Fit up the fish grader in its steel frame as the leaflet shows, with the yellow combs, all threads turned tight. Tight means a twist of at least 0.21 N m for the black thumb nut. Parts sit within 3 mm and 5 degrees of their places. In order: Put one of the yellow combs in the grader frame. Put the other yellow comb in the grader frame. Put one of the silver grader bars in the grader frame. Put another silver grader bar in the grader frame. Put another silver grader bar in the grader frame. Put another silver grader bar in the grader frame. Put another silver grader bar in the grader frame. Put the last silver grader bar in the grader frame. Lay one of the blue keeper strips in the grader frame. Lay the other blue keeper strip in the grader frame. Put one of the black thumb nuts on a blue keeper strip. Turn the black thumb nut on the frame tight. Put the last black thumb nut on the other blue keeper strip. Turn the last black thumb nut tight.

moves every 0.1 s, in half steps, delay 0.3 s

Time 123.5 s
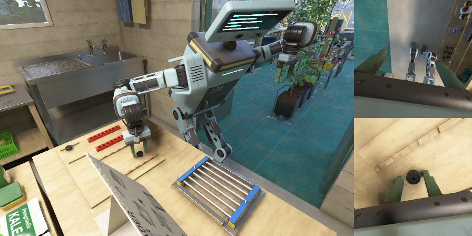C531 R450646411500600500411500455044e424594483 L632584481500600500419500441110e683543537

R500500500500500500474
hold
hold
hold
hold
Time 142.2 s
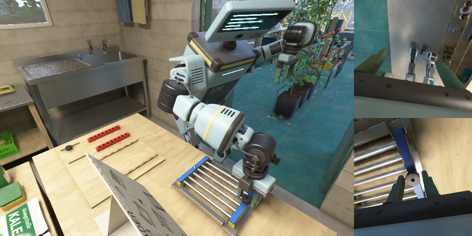C531 R551637344501600499580499441038e493566393 L632584481500600500419500441110e683543537

R500500500498384500500
R500500500498392500500
R502500500500432500500
hold
R500500500
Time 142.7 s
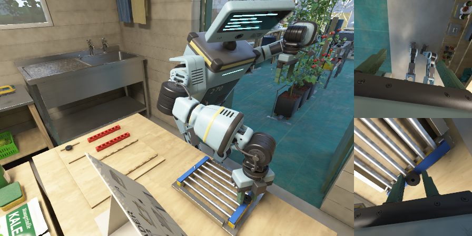C531 R551637344501600499594500534038e492567393 L632584481500600500419500441110e683543537

hold
R500500500500508500486
R500500500500548500500
R500500500500592500500
R500500500500612500500e500502500
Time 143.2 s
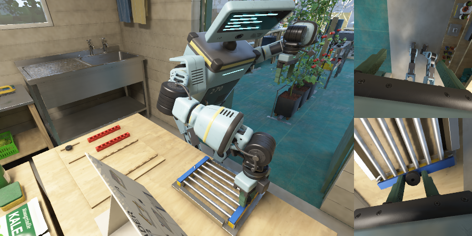C531 R551637344501600499580500560038e492567393 L632584481500600500419500441110e683543537

R500500500500616500500
R500500500500616500493
R500500500500616500504
R500500500500616500500
R500500500500616500500
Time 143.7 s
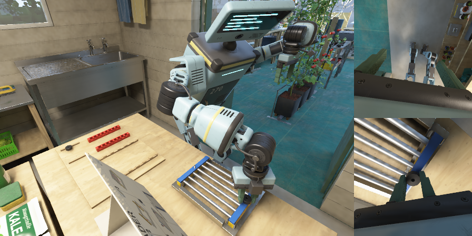C531 R551637344501600499597499475029e492567393 L632584481500600500419500441110e683543537

R500500500500616500500
R500500500500610498500e500498500
R500498500500582500500
R500498500500556500500
R500498500500542500500
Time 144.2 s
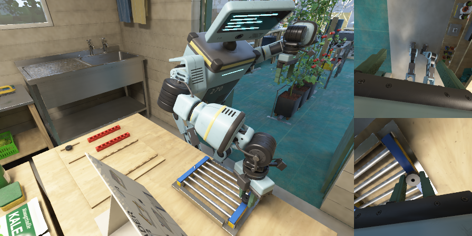C531 R551637344500600499533499405029e493565393 L632584481500600500419500441110e683543537

R500498500498538500500
R500498500498538500500
R500498500500544500500
R500498500500570500500
R500498500500598500500e498498500
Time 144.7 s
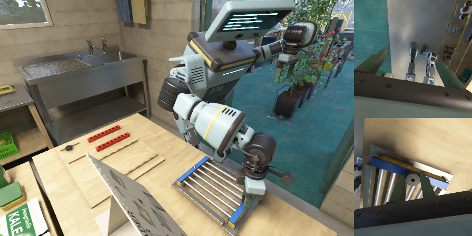C531 R551637344500600499477499403029e493564393 L632584481500600500419500441110e683543537

R500498500500614500500
R500498500500616500500
R500498500498616500500
R500498500498616500500
R498498500500616500500
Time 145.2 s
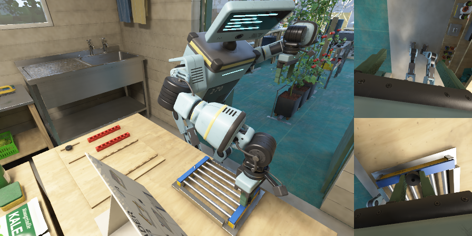C531 R551637344500600499418500443029e494563393 L632584481500600500419500441110e683543537

R498498500500616500500e500498500
R498498500500616500500
R498498500500616500500
R498498500498616500500
R498498500498616500500
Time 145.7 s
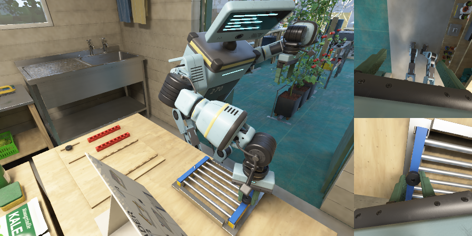C531 R551637344500600499411501547029e495561393 L632584481500600500419500441110e683543537

R498498500500614500500
R498498500500608500500
R498498500500568500500
hold
hold
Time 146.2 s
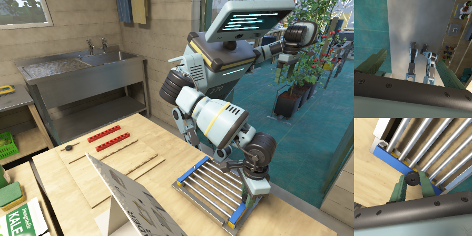C531 R551637344501600499501501600029e496558393 L632584481500600500419500441110e683543537

R498498500500500500500
hold
R498498500500492500510
R498498500500450500509
R500500500500406500500
R500502500500388500500
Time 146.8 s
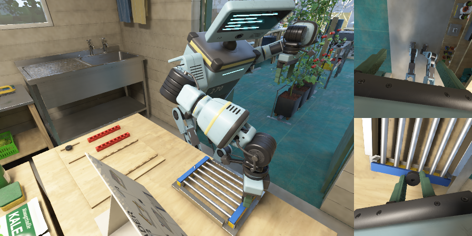C531 R551637344501600499531500595029e497557393 L632584481500600500419500441110e683543537

R500500500500386500500
R500500500500384500500e492516497
R500500502500384500500
R500500500500384500500
R500502500500384502500
